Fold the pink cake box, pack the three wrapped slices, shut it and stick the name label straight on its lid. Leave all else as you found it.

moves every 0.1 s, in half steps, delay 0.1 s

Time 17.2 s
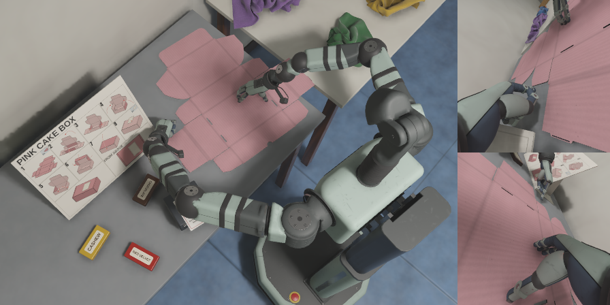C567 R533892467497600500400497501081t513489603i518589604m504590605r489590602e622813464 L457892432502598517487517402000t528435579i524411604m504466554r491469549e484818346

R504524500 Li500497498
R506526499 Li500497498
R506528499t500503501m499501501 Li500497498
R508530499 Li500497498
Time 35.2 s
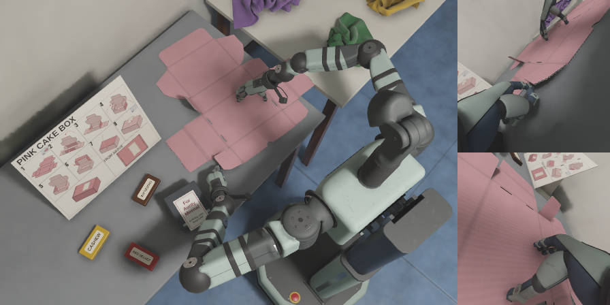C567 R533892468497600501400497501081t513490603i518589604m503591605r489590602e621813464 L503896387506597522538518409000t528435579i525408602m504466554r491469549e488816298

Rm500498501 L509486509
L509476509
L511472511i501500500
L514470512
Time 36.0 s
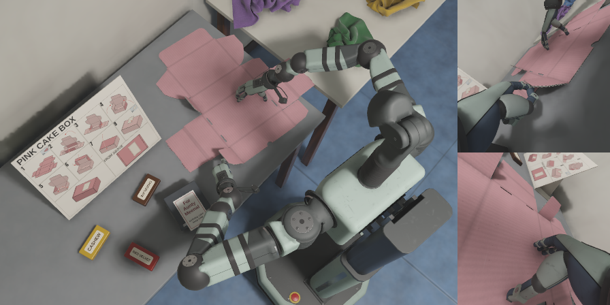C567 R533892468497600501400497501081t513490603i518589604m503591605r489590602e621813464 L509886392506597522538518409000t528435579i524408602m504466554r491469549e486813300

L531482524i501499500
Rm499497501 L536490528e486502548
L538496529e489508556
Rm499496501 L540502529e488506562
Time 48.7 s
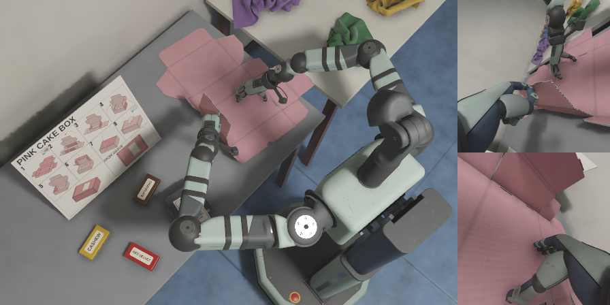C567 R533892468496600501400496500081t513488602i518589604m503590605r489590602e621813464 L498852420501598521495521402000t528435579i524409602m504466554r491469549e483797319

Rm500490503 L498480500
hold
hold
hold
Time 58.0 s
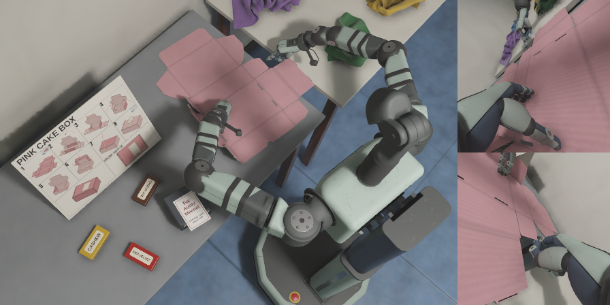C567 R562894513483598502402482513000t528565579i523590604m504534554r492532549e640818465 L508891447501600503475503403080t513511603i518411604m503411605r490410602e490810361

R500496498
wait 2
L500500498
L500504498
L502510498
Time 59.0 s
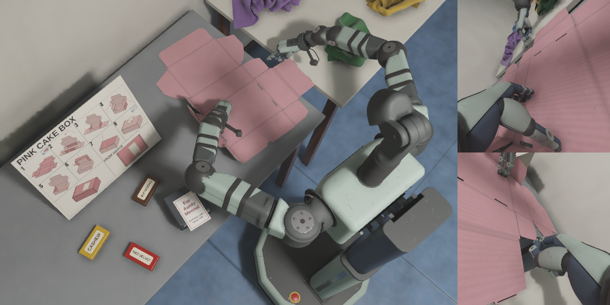C567 R562893512482598503402482513000t528565579i523590604m504534554r492532549e639818465 L508892447501600505475505403080t513513602i518411604m504413604r490410602e490811361

L499534494m500496501
L499538492t500496501
L499540492t500495502m499494501
Lt500493502m499493501
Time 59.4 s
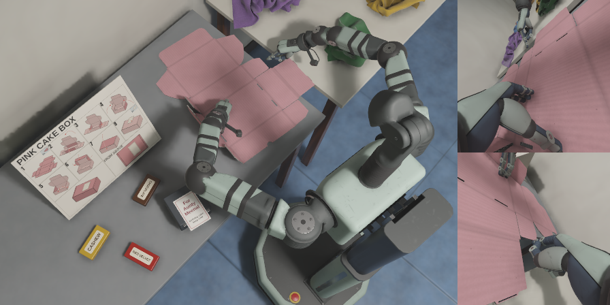C567 R563893512482598503402482513000t528565579i523590604m504534554r492532549e639818465 L508892448501600506475506403080t513515602i518411604m504414604r490410602e490811361

L499542490t500492503m499492501
Lt500491503m499491501
Lt500490503
Lt500489503m498490501
Lm498489501
R498506502 Lt500488504
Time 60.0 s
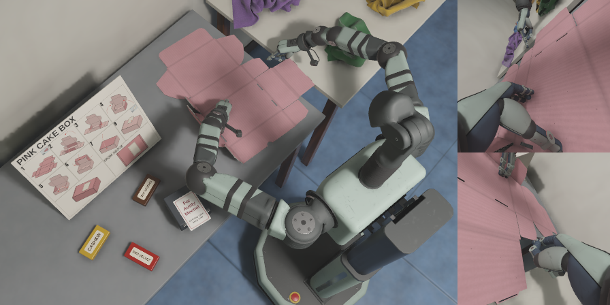C567 R563893512482598503402482513000t528565579i523590604m504534554r492532549e639818465 L508892448501600506475506403080t513514602i518411604m504414605r490410602e490811361

R498510502 Lt500488504m498488500
R498514502 Lt500488504
R497514504 Lt500488504m498488499
R497514504 Lm497488499
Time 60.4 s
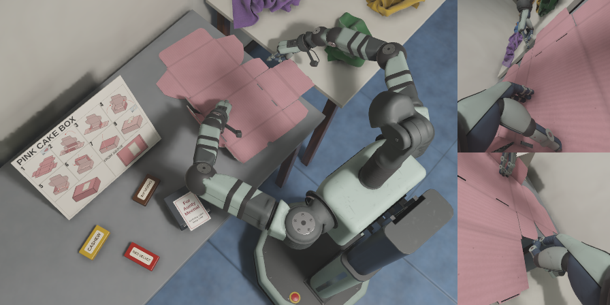C567 R563895512482598503402482513000t528565579i523590604m504534554r492532549e638820465 L508892447501600506475506403080t513513602i518411604m504410606r490410602e490812361

R498512502 Lt500487504
R498510500 Lt500485505m499497500
R498510500 Lt500484505m500501500
R498512500 Lt500483505m500503501
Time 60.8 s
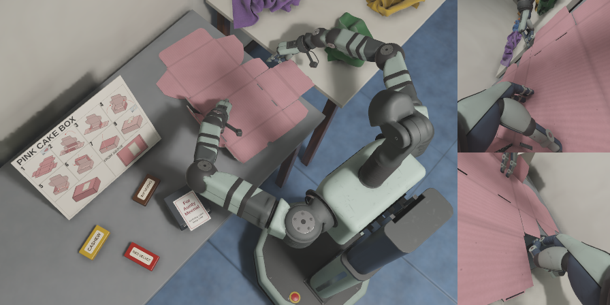C567 R563897512482598503402482513000t528565579i523590604m504534554r492532549e637821465 L508892448501600504475504403080t512514602i518411604m502399604r490410602e491811362

R498512502 Lm500505501
R498512502 Lt501482505m501507502
R498510500 Lt501481505m501509502
R498500500 Lm501511503
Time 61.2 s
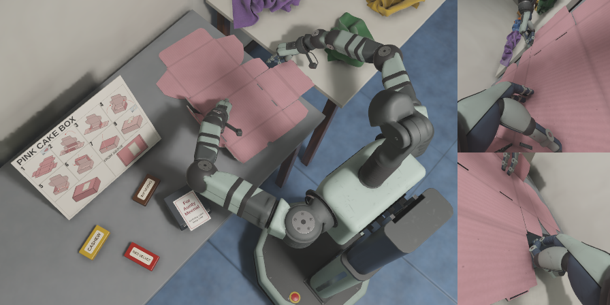C567 R562899513482598503403482513000t528566578i523590604m504534554r492532549e636822465 L508892448501600504475504403080t512514602i518411604m502399603r490410602e491811363

Rt500499502 Lt501480505m501514503
Lt501479505i499501500m501516503
Lm502518503
Lt500479505m502520503
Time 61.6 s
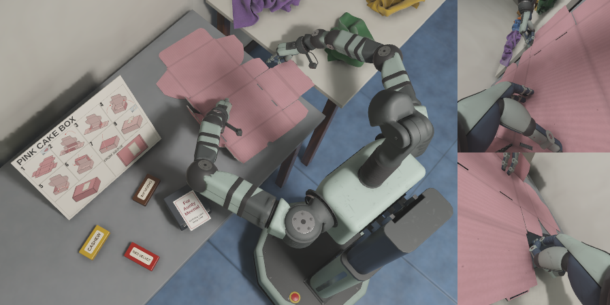C567 R562898513482598503402482513000t528566579i523590604m504534554r492532549e637822465 L508892448501600504475504403080t513515601i518411604m502401603r490410602e491811363

Lt500479505m502521503
R498502498 Lt500479505m502522503
R498504498t499500500 L498540486t500479505m501522503
R498506498 Lm501522503
R498510498 L498542486i500499500m501523503
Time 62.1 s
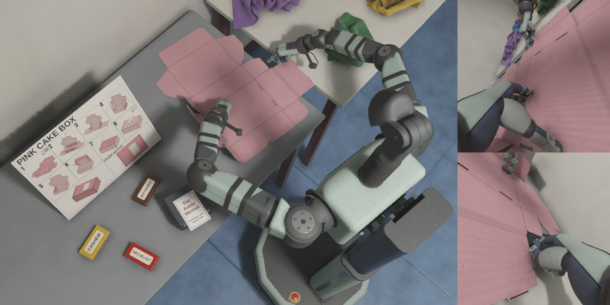C567 R562899513482598503402482513000t527566579i523590604m504534554r492532549e637822465 L508892448501600504475504403080t513516601i517412604m503405603r490410602e491811362

R498500500 Lm501523503
Ri501502499 Lm501524503
Rt501499502 Lt500477506m501525503
Rt501499501i501503498 Lt499476506m501525503
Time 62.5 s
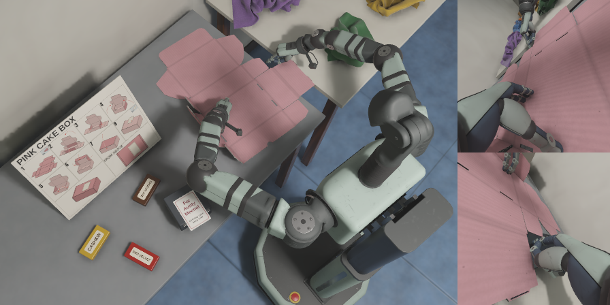C567 R562899512482598502402482513000t527566579i524589604m504534554r492532549e637822465 L508892449501600505475505403080t513517601i517411604m503407603r490410602e491811362

Lt499475506m501526503
Lm501526503
R498500498 Lt499474506i501500500m501527503
R496500497
R493498495 Lt499473506m501528503
R491500495 Lt499472506m501529502
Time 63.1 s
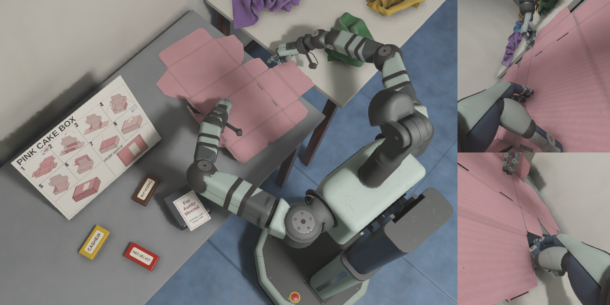C567 R562898512482598503402482513000t527566579i524589604m504534554r492532549e637821465 L508892449501600506475506403080t512517601i518411604m503407604r490410602e490812362

R489500495 Lm501529502
R489502493 Lt499471506i499500500m501529502
R489500493 Lm501530502
R489500493 Lt500471506
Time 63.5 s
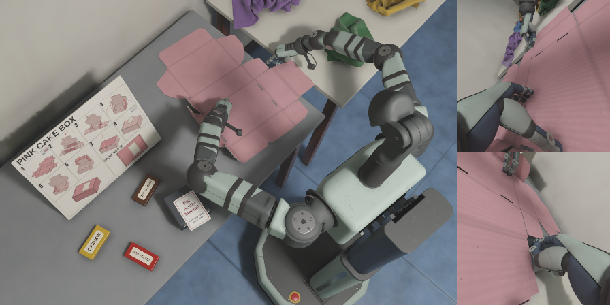C567 R561898511482598503402482513000t528565580i524589604m504534554r492532549e636821465 L508892449501600506475506403080t512515601i518411604m504408605r490410602e490812362

R489502495t500500499 L498546482t500471505m501530501
R489502495i500503498 Lt500471505
R487502494 Lm500529500
R498502500i501504497
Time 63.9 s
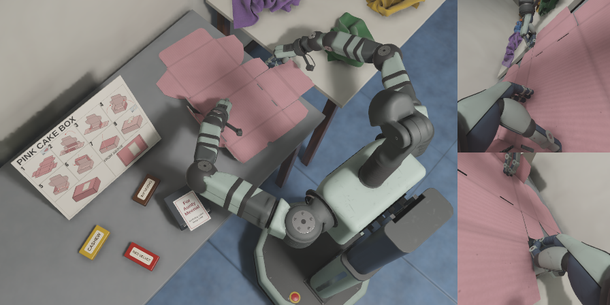C567 R559898510482598503403482513000t527565579i523588605m504534554r492532549e636821465 L508892449501600506475506403080t512513602i517411604m504410606r490410602e490811362

Ri502505497 Lt500472505
R500502502i502506496 Lt501472505
Rt500500501i501504497 Lm501526500
Ri501504497
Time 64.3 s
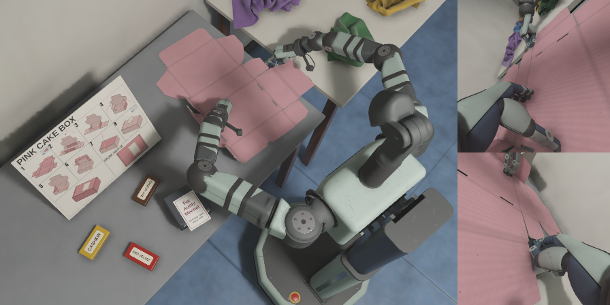C567 R560898510482598503402482513000t528565579i524589604m504534554r492532549e636821465 L508892449501600506475506403080t512512603i517411604m504413605r490410602e490811362

Ri501505497 Lt501472505
Rt500500501i501505496 Lm500524501
R496500500
R494498499i501505495 Lm500523501
R496500500i502506495 Lt502474504
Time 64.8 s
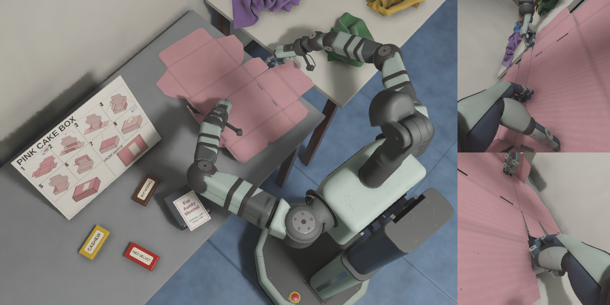C567 R560898510482598503403482514000t528566580i523588602m504534554r492532549e636821465 L508892449501600506475506403080t512511603i517411604m503413605r490410602e490811362

Ri502506495 Lt502475504m500522501
Rt500500499i503507496 Lm500522502
Ri503507496 Lt502476504m500521502
Ri503506498 Lm500520502
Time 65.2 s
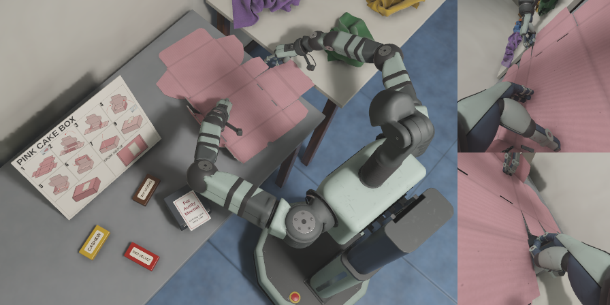C567 R561898511482598503403482514000t528566579i523591599m504534554r492532549e636821465 L508892449500600506475506403080t512511603i517411604m503413606r490410602e491811362

Lt503475504
R490500497i503505499 Lm501519502
R487498496
R485498494i503505499 L498546484m501518502
R485496494i503505499 L498546484
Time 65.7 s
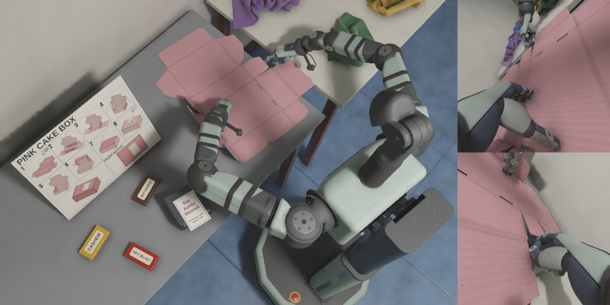C567 R560898510482598503403482514000t528566579i524591600m504534554r492532549e636821465 L508892449500600506475506403080t512511603i517411604m504413606r490410602e490811362

R487494494 Lm500517502
R487490494i503505499 Lt503476504
R489486493 Lm500516502
R489478493i504505499
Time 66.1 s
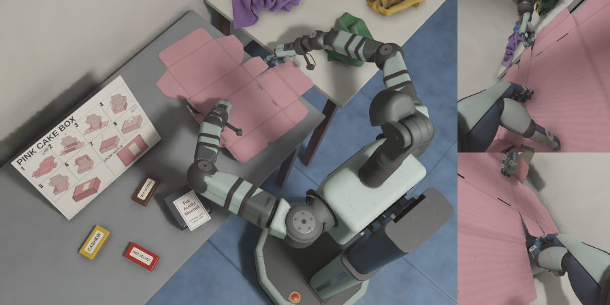C567 R560896510482598503403482514000t528566579i523590602m504534554r492532549e637819465 L508892449501600506475506403080t512511603i517411604m504413606r490410602e490811362

R489474493 Lt504476504m500515502
R487470494i504505498
R487468492i504506498 Lm500514502
R487468492
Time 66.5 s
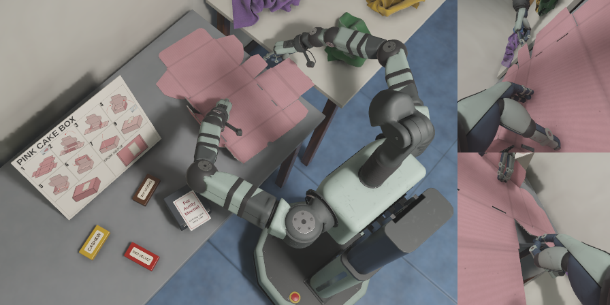C567 R558890509482598503403482514000t528566579i525595601m504534554r492532549e638815466 L508892448501600505475505403080t512510603i517411604m504413606r490410602e490811362

R487472492 Lt504477504m500513502
R487476494i501500500 Lt504478504m499513502
R489482493
R498488502i500499500 Lm499512502
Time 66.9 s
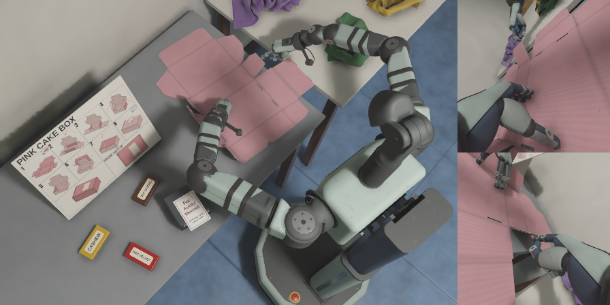C567 R556884507482598502402482513000t528566579i527596601m504534554r492532549e639812466 L508892448501600505475505403080t512510603i517411604m504412606r490410602e490811362

R511498511i499499500 Lt504479504
R523524519
R525552521i499500499 Lm499511502
R516560516i499501499
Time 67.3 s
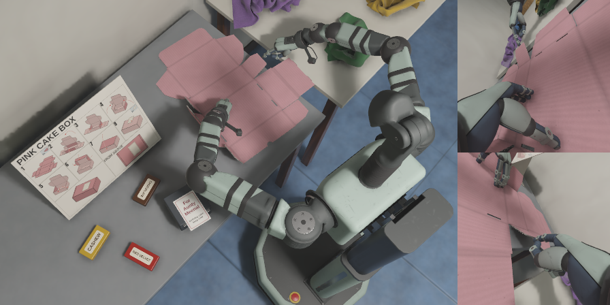C567 R560888510482598503402482513000t528566579i526595601m504534554r492532549e639814466 L508892448501600505475505403080t512510603i517411604m503412606r490410602e491811362

R503550506i499499500 Lt504480504
R494530499i499498501 Lm499510501
R489512493
R487502494 L498544486m499509501
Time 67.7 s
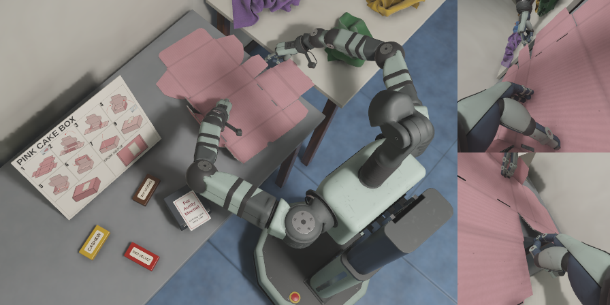C567 R560895511482598503402482513000t528566579i525593601m504534554r492532549e637819465 L508892448501600505475505403080t512510603i517411604m503412605r490410602e491811362

R487500492
R487494494
R489486495 Lt505481504m499508502
R489480493
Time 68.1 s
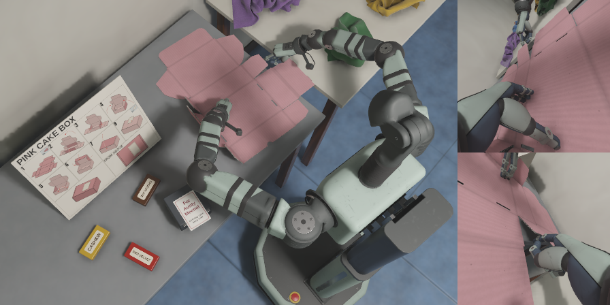C567 R558894509482598503403482513000t528566579i524592602m504534554r492532549e637817466 L508892448501600505475505403080t512510603i517411604m503412605r490410602e491811362

R489476493 Lm499508503
R485472492
R482470488e502486504 Lm499507503
R478470487e502490502 L498544486
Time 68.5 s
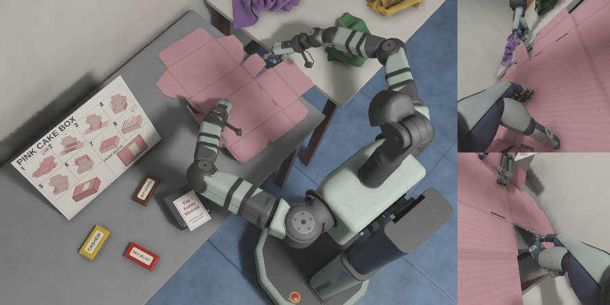C567 R556888507482598503403482513000t528566579i524592602m504534554r492532549e638814466 L508892448501600505474505403080t512509604i517411604m503412605r490410602e491811362

R476472485 Lt505482503
R471476481 Lm499507502
R469482480 Lt505483503m499506502
R463490476
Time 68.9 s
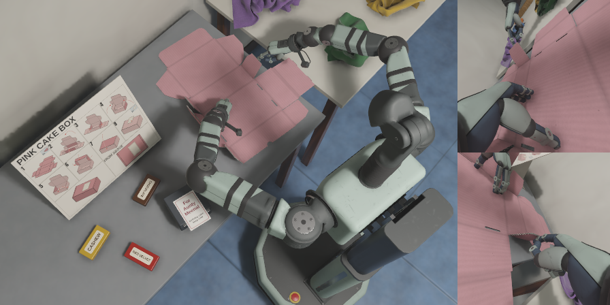C567 R551882503482598502403482513000t528566579i524592602m504534554r492532549e637811466 L508892448501600505474505403080t512509603i517411604m503412606r490410602e491811362

R460498473
R458502473i500500501 Lt505483503
R460504473 Lt505484503m499505502
R465508476
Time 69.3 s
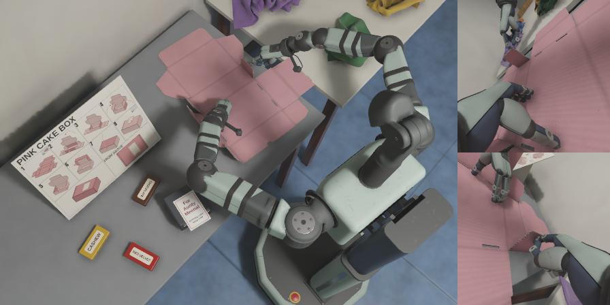C567 R543882497482598502403482513000t528566579i524591603m504534554r492532549e632811466 L508892448501600505474505403080t512509603i517411604m503412606r490410602e491811362

R465512478i500499500
R469516482i500498500
R474520483i501499500 Lm499504501
R482518488i501502499 Lt505485503
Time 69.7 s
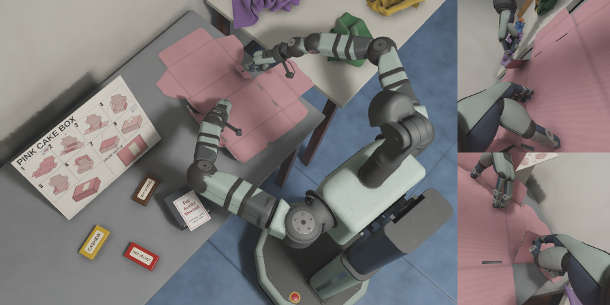C567 R537885493482598502403482513000t528566579i523589603m504534554r492532549e628813465 L508892448501600505474505403080t513509603i517411604m504411606r490410602e491811362

R489512493i502503499
R507488509
R525460523i501503498 Lt506485503m499503502
R538444531i501503498
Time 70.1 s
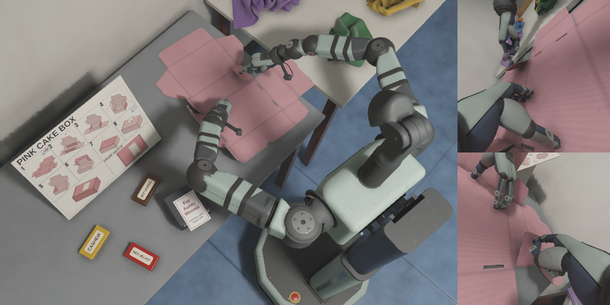C567 R538882494482598503403482513000t528566579i525592602m504534554r492532549e629811465 L508892448501600504474504403080t513509603i517411604m504411605r490410602e491811363

R544444527e545470504 Lt505486503
R556460511i499500500e561478502 Lt505487503
R567478490e574482499 Lt505488503
R579496472e586490493 Lt505489503
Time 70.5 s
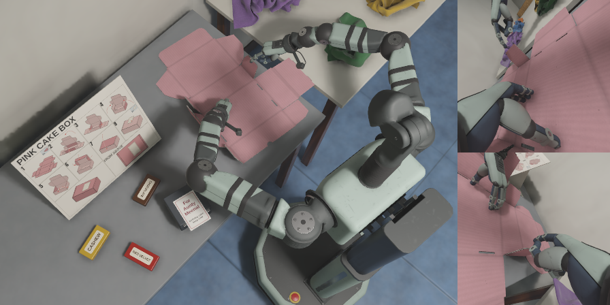C567 R550873496482598503403482513000t528566579i524593601m504534554r492532549e642805466 L508892448501600505474505403080t513510604i517411604m504411605r490410602e491811363

R588506461e595498486 Lt505489502m498502502
R589510457e596504480 Lt505489502
R589510455e597502474 Lm498501502
R587512453e589506467
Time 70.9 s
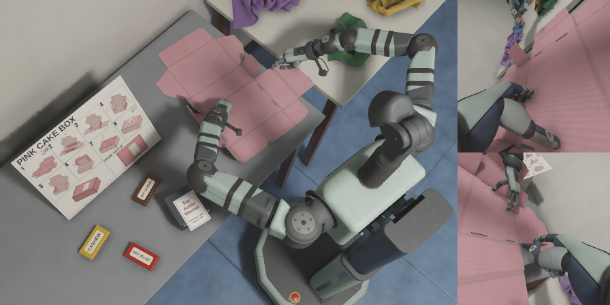C567 R569874488482598503403482514000t528566579i524593601m504534554r492532549e662805462 L508892448501600505474505403080t512510603i517411604m503412606r490410602e491811362

R582518447e590512462
R573524442 Lt506490503m498500501
R569532437
R560538434
